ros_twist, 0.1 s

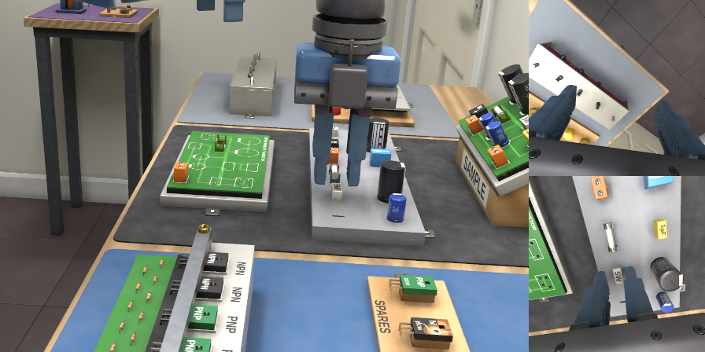R 491 -340 43, 0 0 -100, 87 -50 0, 22. L 562 119 129, 0 0 -100, 0 100 0, 94. Base. Camera 120 -878 298, 44 82 -38, 89 -46 4

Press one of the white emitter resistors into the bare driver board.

right_twist: {linear: {x: 0.000, y: 0.000, z: 0.000}, angular: {x: 0.00, y: 0.00, z: 0.00}}
right_gripper: {position: 0.022}
left_twist: {linear: {x: 0.000, y: 0.000, z: 0.000}, angular: {x: 0.00, y: 0.00, z: 0.00}}
left_gripper: {position: 0.094}
cmd_vel: {linear: {x: 0.000, y: 0.000}, angular: {z: 0.00}}
